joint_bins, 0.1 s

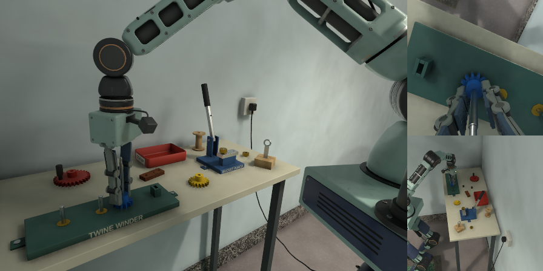R joints -47 46 32 90 -30 51 28, 231 514 47, 2 1 -100, -89 46 -1, 21. Torso joints 319. Camera -257 454 316, 93 -23 -27, -23 -97 5

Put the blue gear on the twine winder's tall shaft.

128 128 128 128 128 128 129 62 128
